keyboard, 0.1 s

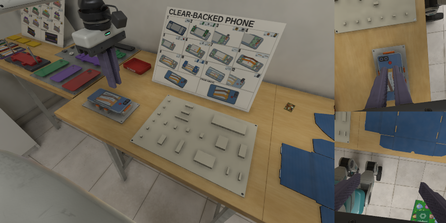R 367 87 -39, 0 100 0, 88 0 -47, 128. L -167 304 426, 0 100 0, -47 1 -88, 12. Base. Head 28 46. Camera 1287, 0 72 70, 100 0 0

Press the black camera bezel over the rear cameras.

L> a15 r3 s10 z29
